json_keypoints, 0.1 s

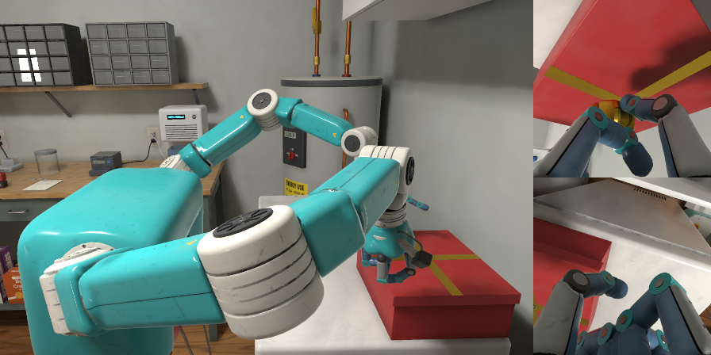R 516 -163 176, 14 14 -98, -87 49 -5, 0, tips 0 -3 114, 10 0 60, 0 3 65, -10 0 60. L 601 92 165, 32 -28 -90, 8 96 -27, 36, tips 0 7 122, -17 0 79, 0 -42 129, -94 0 110. Base. Camera 317 -703 529, -1 96 -29, 100 1 -2
{"right": {"points": [499.6, -180.2, 293.9, 525.0, -168.1, 176.8, 507.5, -158.3, 175.7], "thumb": [0.0, -3.2, 114.0], "index": [9.8, 0.0, 59.8], "middle": [0.0, 2.5, 64.9], "ring": [-9.8, 0.0, 59.8]}, "left": {"points": [563.0, 126.2, 273.9, 603.3, 118.7, 157.7, 599.0, 65.3, 173.0], "thumb": [0.0, 7.2, 122.2], "index": [-17.2, 0.0, 79.2], "middle": [0.0, -42.0, 128.9], "ring": [-94.3, 0.0, 110.4]}, "base": [0.0, 0.0, 0.000]}

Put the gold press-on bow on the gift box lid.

{"right": {"points": [499.5, -180.3, 293.9, 525.0, -168.2, 176.9, 507.2, -158.2, 175.8], "thumb": [0.0, -3.2, 113.9], "index": [12.3, 0.0, 22.3], "middle": [0.0, 6.5, 14.1], "ring": [-13.3, 0.0, 20.3]}, "left": {"points": [584.1, 105.9, 267.8, 623.3, 94.6, 153.2, 625.9, 56.0, 165.0], "thumb": [0.0, 0.6, 118.8], "index": [-17.0, 0.0, 79.2], "middle": [0.0, -30.2, 127.8], "ring": [-94.7, 0.0, 110.3]}, "base": [-0.1, 0.0, 0.000]}
